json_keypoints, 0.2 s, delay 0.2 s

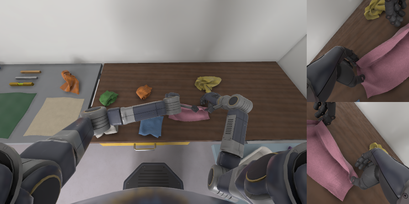R 481 -305 830, 4 0 -100, 95 31 3, 29, tips 15 25 124, 21 69 125, 4 69 125, -13 69 122, -27 71 110. L 480 -119 830, 4 0 -100, -97 23 -4, 34, tips 15 -24 125, 21 -74 124, 5 -73 125, -12 -69 122, -28 -70 109. Base. Head 0 57. Camera 103 -1 1470, 54 0 -84, 0 -100 0
{"right": {"points": [476.6, -304.3, 949.8, 457.7, -312.2, 829.0, 504.5, -297.2, 830.7], "thumb": [15.0, 24.5, 124.1], "index": [20.6, 68.7, 125.3], "middle": [4.2, 68.7, 125.3], "ring": [-12.5, 68.6, 121.7], "little": [-27.5, 71.0, 109.5]}, "left": {"points": [475.5, -118.6, 950.1, 454.0, -112.5, 829.1, 506.5, -125.0, 831.2], "thumb": [15.1, -24.2, 124.5], "index": [20.6, -73.8, 124.3], "middle": [4.6, -72.7, 124.7], "ring": [-12.4, -68.6, 121.7], "little": [-27.9, -70.4, 109.1]}, "base": [0.0, 0.0, 0.000], "head": [-0.001, 1.001]}

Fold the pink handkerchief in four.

{"right": {"points": [477.8, -305.0, 951.0, 461.8, -312.5, 829.9, 507.7, -297.8, 832.5], "thumb": [15.0, 24.8, 124.0], "index": [20.5, 68.7, 124.9], "middle": [4.3, 68.9, 125.2], "ring": [-12.5, 68.7, 121.7], "little": [-27.8, 70.7, 109.5]}, "left": {"points": [477.8, -117.4, 950.6, 474.2, -115.1, 830.3, 493.6, -119.7, 831.3], "thumb": [18.3, -60.6, 110.8], "index": [20.9, -55.4, 121.0], "middle": [4.4, -61.3, 122.1], "ring": [-12.4, -66.6, 121.8], "little": [-27.5, -68.8, 109.2]}, "base": [0.1, 0.1, 0.000]}
